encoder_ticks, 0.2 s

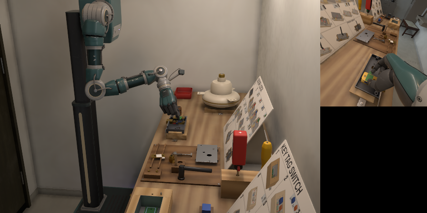R joints -4 12 -19 111 -31 -93 112, 445 -213 64, 40 4 -92, 5 -100 -3, 10, tips 15 27 124, 15 61 125, 7 44 68, -10 41 60, -22 40 54. Torso joints 891. Base. Camera 611 -1783 693, -15 93 -35, 99 15 -2
1999,2190,1833,3307,1700,986,3324,10,15,27,124,15,61,125,7,44,68,-10,41,60,-22,40,54,891,0,0,2048

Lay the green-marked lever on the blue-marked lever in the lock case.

2003,2188,1835,3300,1705,986,3320,0,16,31,124,16,58,124,7,44,68,-10,41,60,-21,40,55,891,0,0,2048
